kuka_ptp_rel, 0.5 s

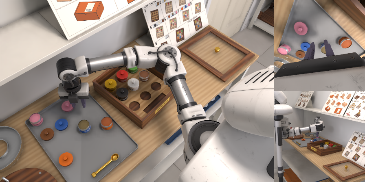R joints 37 101 -85 97 -78 93 -74, 748 117 99, 0 1 -100, -71 -71 0, 32. Torso joints 562. Base. Camera 205 351 967, 39 -42 -82, -73 -68 1

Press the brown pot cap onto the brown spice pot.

PTP_REL {A1 -16.92, A2 -0.93, A3 -3.34, A4 -13.85, A5 -1.37, A6 -0.73, A7 2.68}
